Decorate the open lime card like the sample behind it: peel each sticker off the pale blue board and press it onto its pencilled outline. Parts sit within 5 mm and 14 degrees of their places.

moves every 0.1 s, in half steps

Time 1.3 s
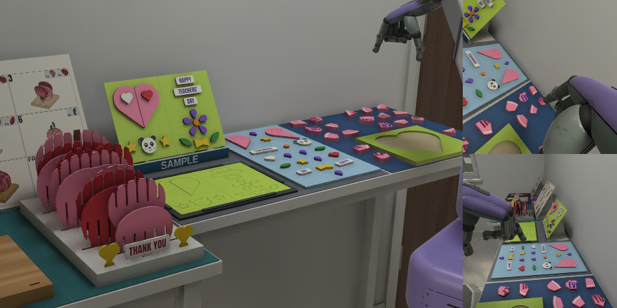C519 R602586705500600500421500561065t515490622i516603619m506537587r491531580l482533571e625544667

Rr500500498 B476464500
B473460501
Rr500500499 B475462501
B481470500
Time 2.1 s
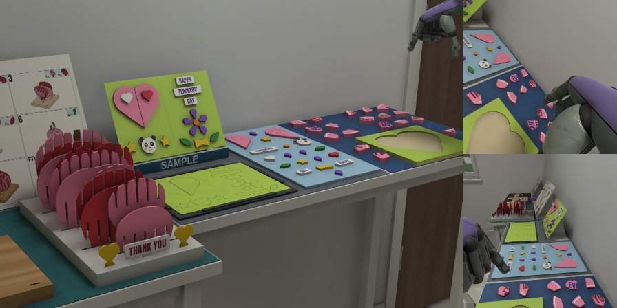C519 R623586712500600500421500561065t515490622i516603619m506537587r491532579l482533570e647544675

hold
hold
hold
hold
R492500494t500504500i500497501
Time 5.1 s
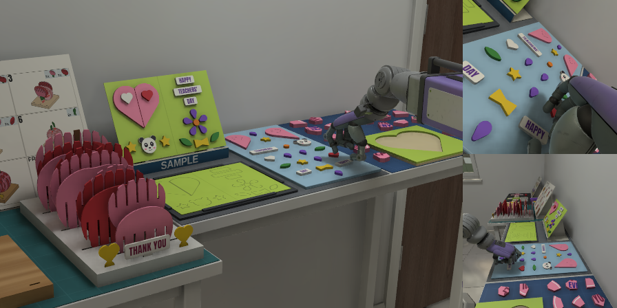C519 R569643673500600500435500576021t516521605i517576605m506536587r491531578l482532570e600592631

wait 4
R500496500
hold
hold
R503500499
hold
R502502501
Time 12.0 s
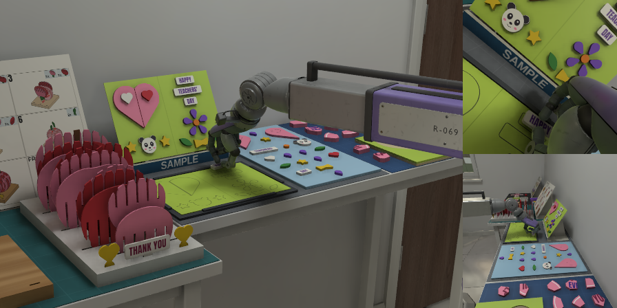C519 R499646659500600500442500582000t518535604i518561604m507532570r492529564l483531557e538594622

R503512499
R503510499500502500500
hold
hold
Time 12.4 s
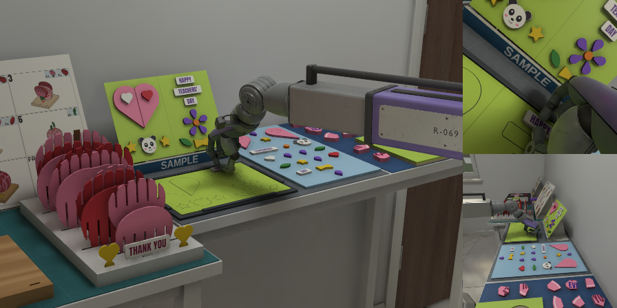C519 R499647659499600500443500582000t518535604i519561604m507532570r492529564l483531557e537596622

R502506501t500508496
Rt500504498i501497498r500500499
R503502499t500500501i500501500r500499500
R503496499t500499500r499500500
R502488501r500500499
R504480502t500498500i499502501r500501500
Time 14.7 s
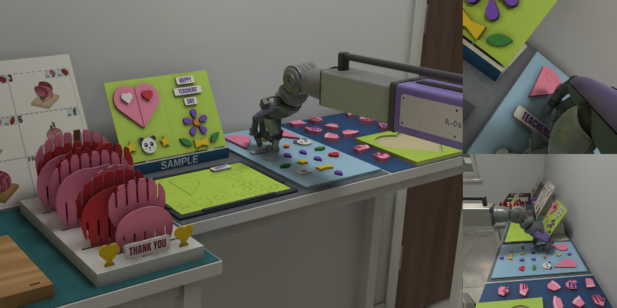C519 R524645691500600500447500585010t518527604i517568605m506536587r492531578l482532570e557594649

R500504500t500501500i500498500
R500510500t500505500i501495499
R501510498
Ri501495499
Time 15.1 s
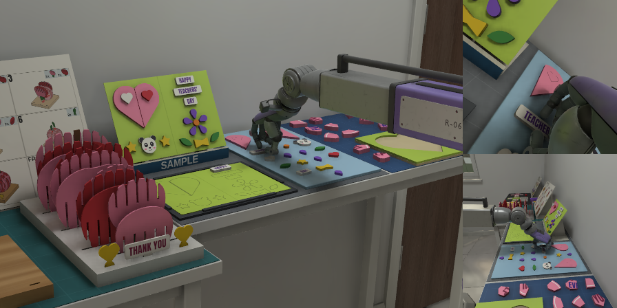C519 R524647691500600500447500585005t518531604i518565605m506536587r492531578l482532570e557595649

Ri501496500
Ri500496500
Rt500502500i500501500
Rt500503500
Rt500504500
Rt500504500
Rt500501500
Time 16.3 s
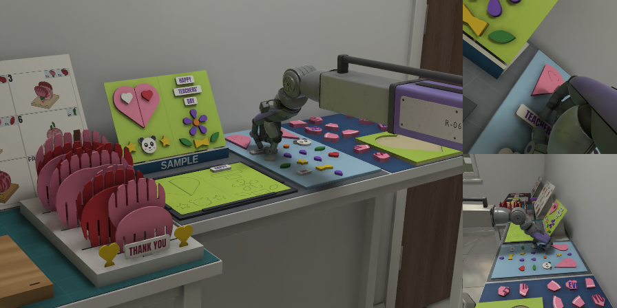C519 R524647691500600500447500585000t518535604i518562604m507534583r492530575l483531566e557596649

Ri501494497m500498496r500499496l501499496
Rt501508496i502493497m500499496r500499496
Rt501509495i502492496m500499496r500499496l501500496
Ri501492496m500499496r500499496
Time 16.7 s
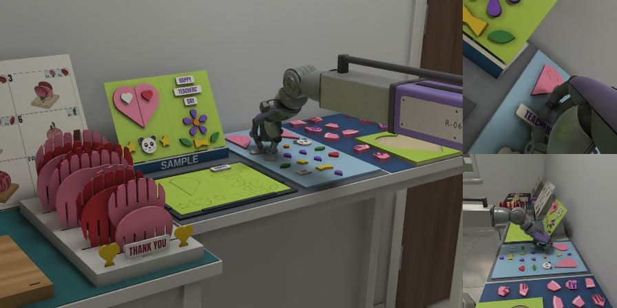C519 R524647691500600500447500585000t518535604i520561604m507533578r492529570l484530561e557595649

Rm500499496r500499496l501500497
R500494500m500499496r500499496l500500498
R501486498
R497476489m500500497r500500496l500501498
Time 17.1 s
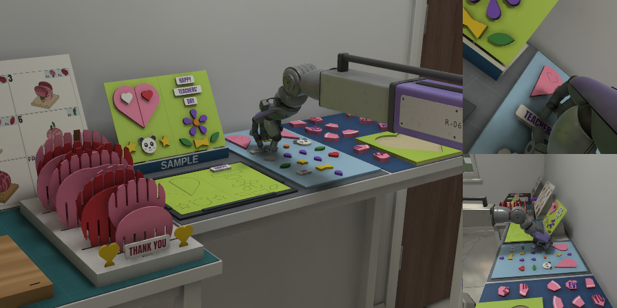C519 R524646691500600500447500585000t518535604i518562604m507531574r492528567l483530558e557595649

R488472476
R476476455500498500500
R465484438m500501498r499501497
R457492423500496500500
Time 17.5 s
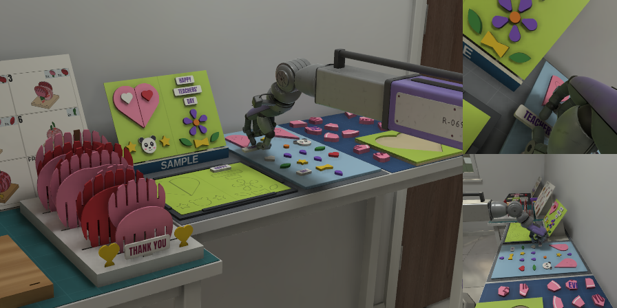C519 R518642682500600500446500584000t518535604i518562604m507532571r492529564l483531557e554591642

R453496414499496502500
R451498410499496502500
R451498410
R454502416498496499500
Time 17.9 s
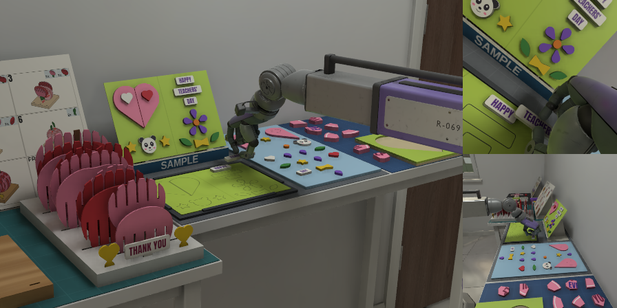C519 R508642664500600500444500583000t518535604i518562604m507533570r492529564l483531556e546591627

R460506426
R470512445
R481516463500498500500
R492518482
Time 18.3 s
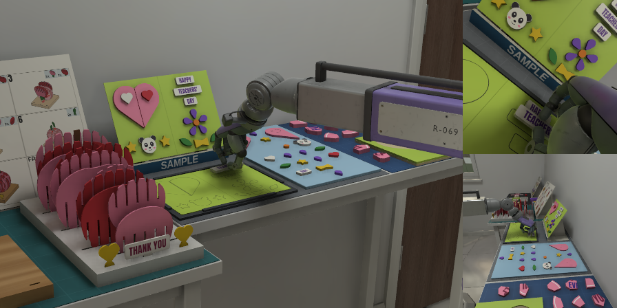C519 R503645654500600500443500582000t518535604i518562604m507533570r492529564l483531556e541593618

R499518493
R503514499499500502500
R502512501
R502506501
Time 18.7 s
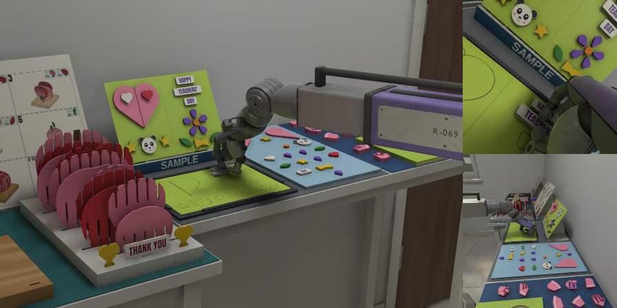C519 R502647653500600500443500582000t518535604i518561604m507533570r492529564l483531556e541595617

R502506501
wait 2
Rt500504498i501496498r500500499
Rt500500501i500500501r500501500l500501500
R502502501t500499500i500501500r499500500l499500500
R502496501t500499500r499500500l500499500
R503488499t500498500i499502501r500499500l501500500
R504480500t500498500i499502501m500500501l501500501
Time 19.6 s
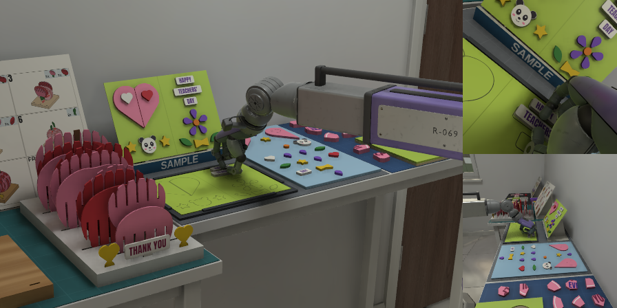C519 R503646653500600500443500582000t518534604i518563604m507533570r492529565l483531556e541595617

R513474500t500494500i499505501m500502505r500501505l500500502
R528472503t499494501i499505500m500502510r500501506l500500507
R551478502500498500500i499504500m500501507l500501510
R572488505500496500500t500498500i500502500m500502510r500502508l500502508
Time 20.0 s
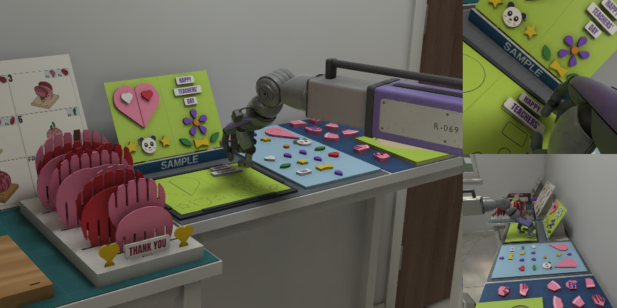C519 R509642654500600500442500582008t517528605i518568605m507534579r492530571l482531563e546591617

R590496505t500499499r500502507
R599498506500496500500m500501506r500500504l500501502
R604498506m499501503r499500503l500500504
R601498506500496500500m499501502l500500504
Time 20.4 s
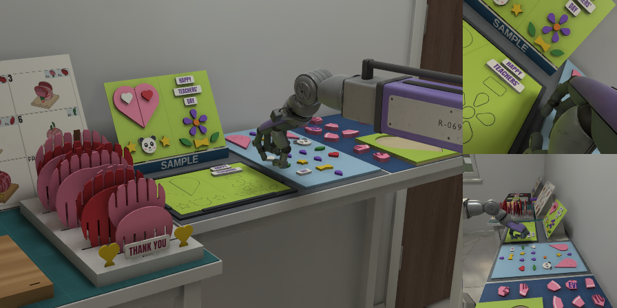C519 R529641655499600500440500580010t518527604i518568605m506536585r491531577l482532568e564591617

R596504506l500500504
R586510505l500500502
R563516505501498498500m500500501
R542518502
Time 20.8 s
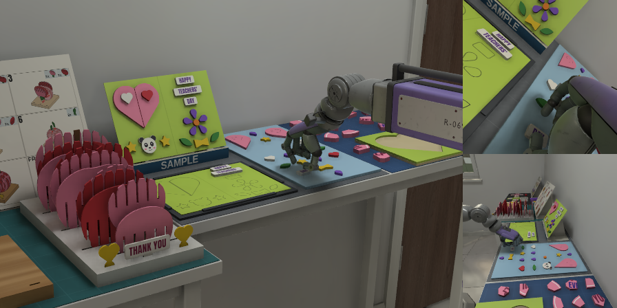C519 R544644656499600500439499579010t518527604i518568605m506536586r491531579l482532570e579592616

R521514502
R509504500498500499500
R502500501
hold
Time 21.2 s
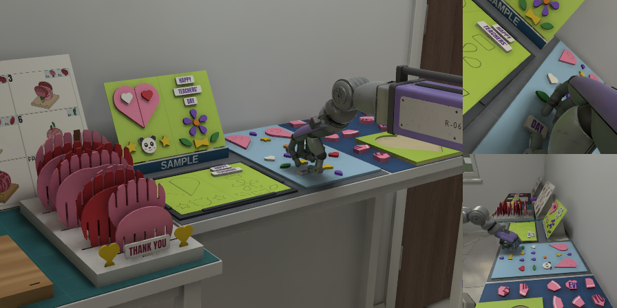C519 R545645656500600500439500579010t518527604i518568605m506536587r491531579l482532570e581593616

hold
R500506500t500503500i500497500
R502512501t500505500i500496500
R502512501i500496500
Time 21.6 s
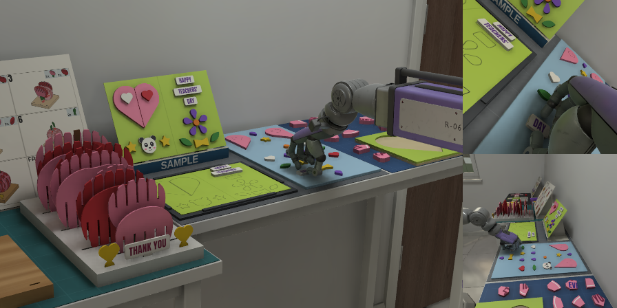C519 R546647656500600500439500579006t518530604i518566605m506536587r491531579l482532570e581594617

Ri501495499
Ri501495499
Rt500501500i501495499
Rt500502500i499500500
Rt500503500
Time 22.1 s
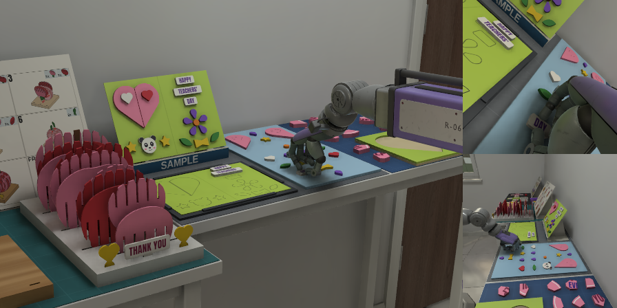C519 R545647656500600500439500579000t517534604i518563605m506536587r491531579l482532570e581595617

Rt500503500i500502500
Rt500500499i500498499
Rt500502498i501494498m500499498r501500497l501500499
Rt501505497i502491496m500498496r501499496l501499496
Rt501504498i501495498l502499496
R501500498m500498496r500499496l501499496
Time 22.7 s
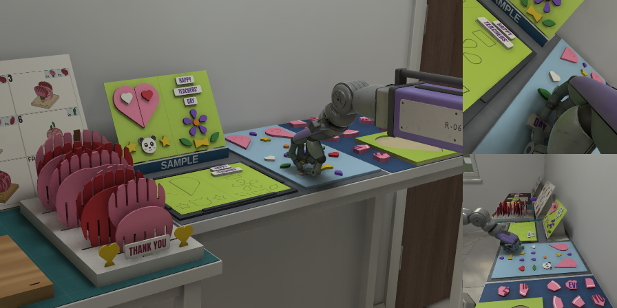C519 R546647656500600500439500579000t518534604i519560604m506534583r492530575l483531566e581595617

Rt500505498i500495498m501498496r500499496l501499496
Rt500506497i501494497m501498496r500499496
Rt500506497i501493497m500499496r500499496l501500497
Rt501507496m500499496r500499496l501500497
Rt501508496i502492496m500499496r500499496
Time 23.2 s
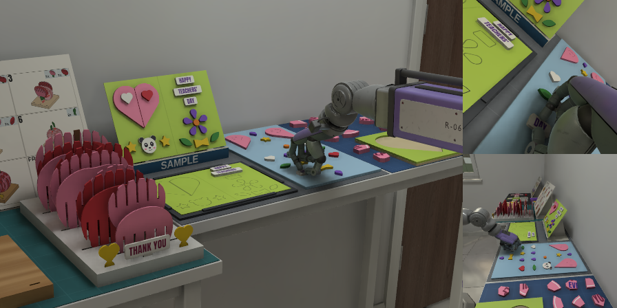C519 R545647656500600500439500579000t517534604i519561604m507532578r492529571l484531562e581595617

Ri502491496m500499496r500499496l500500497
Rm500500496r500499496
R501494498
R499486497m500500497r500500497l500500498
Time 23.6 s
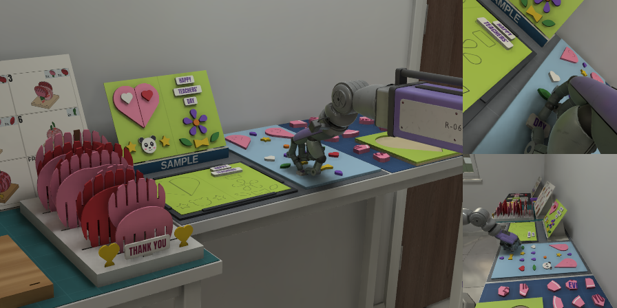C519 R546647656500600500439500579000t518534604i519560604m507532573r492528567l483531558e581595617

R490478497
R478476495t501509495i501491495m500500497r500501498
R455478492500502500500
R435484486m500501498r500501498
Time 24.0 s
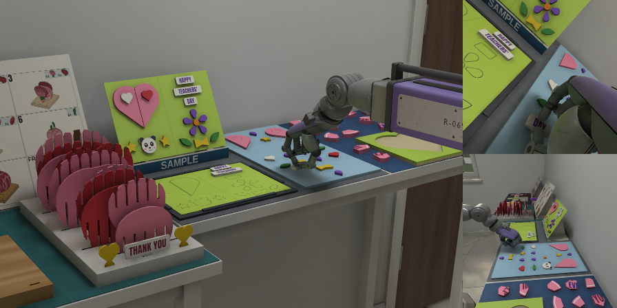C519 R541643655500600500439500579000t518534605i519560605m507532570r492528565l483531557e577591616

R420490484502502501500
R413496480502502501500
R408498480499504502500
R407500479499504502500
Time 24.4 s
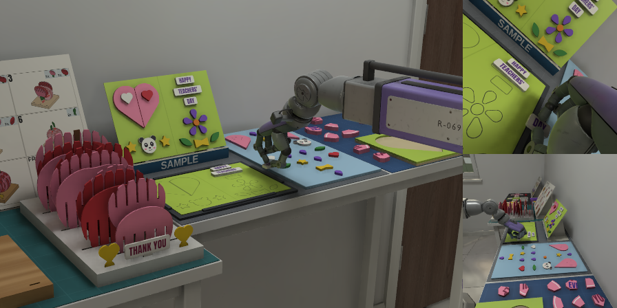C519 R524642652500600500441500580000t518534605i519560605m507532570r492529564l483531556e562591614

R415502481
R425506483500502500500
R445512489500502500500
R464518492
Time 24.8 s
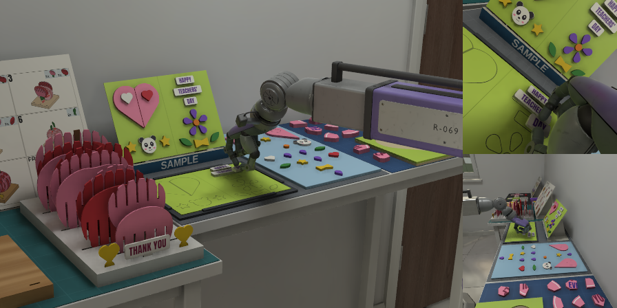C519 R508643648500600500442500582000t518534605i519560605m507532570r492529564l483531556e547592612

R484518496
R496516498
R502514501
R502512501
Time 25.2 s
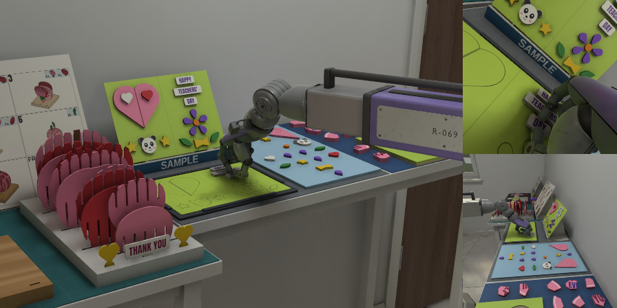C519 R506647648500600500442500582000t518534605i519560605m507532570r492529564l483531556e545595612

hold
R503506499
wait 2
Rt500505498i500496498
R502506501t500500501i500500501r500500499
R502502501t500499500i500501500r500499500
R502496501r499500500
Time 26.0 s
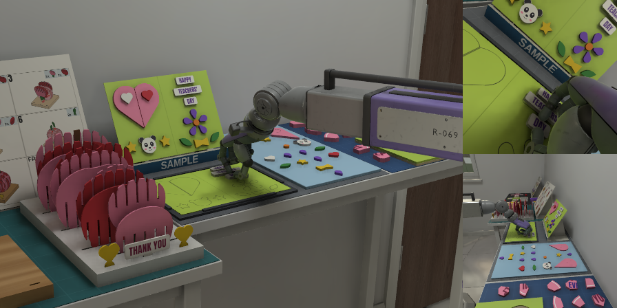C519 R506647648500600500442500582000t518534605i519560604m507532570r493528565l483531556e545595612

R503488499t500498500i500502501r500501500
R502480501t500498500i500502501r500501500
R505474512t500495500i499505501m500501508r500500504l500499504
R507472529t499493501i498508501m500501511r500499506l500500508
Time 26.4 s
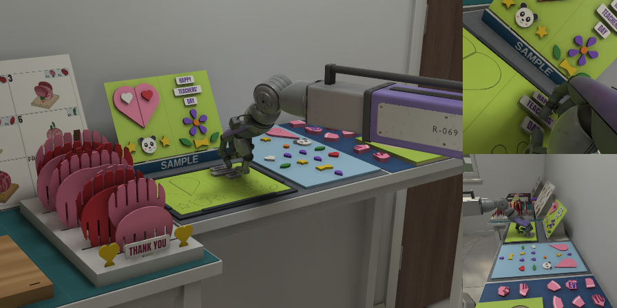C519 R506643649500600500442500582003t518530605i519564605m507533573r492529567l483530558e545593613

R513480552t499493500i498508501m500502512r499501510l500500506
R519490574500498500500i499506500m499503510l500502509
R526496591500496500500t500498499m500501503
R531496603500496500500m500501503r499502504l499502506
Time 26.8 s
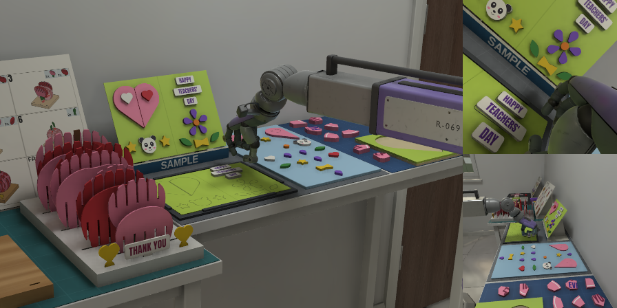C519 R510642665500600500441501581014t517524604i517571605m506535584r492530576l483531567e547591625

R533496604502496501500m500501503l500501502
R535498605502496501500l500501502
R533498604502496501500l500500502
R530498605500496500500
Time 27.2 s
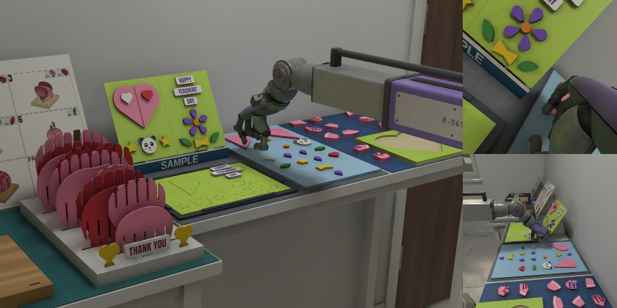C519 R517642686500600500438500579015t517524604i517572605m506536587r491532578l482532570e552591644

R527498605500496500500
R521498604502496501500
R515498608502496501500
R507498606
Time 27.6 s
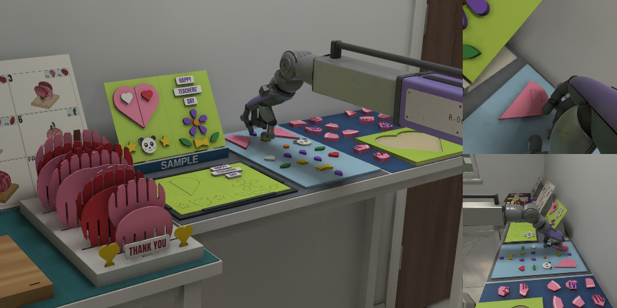C519 R520642707500600499436500577015t517524604i517572605m506536587r491532579l482532570e555591665

R497502598500498500500
R492508587502498501500
R489516562502498501500
R492518544502498501500
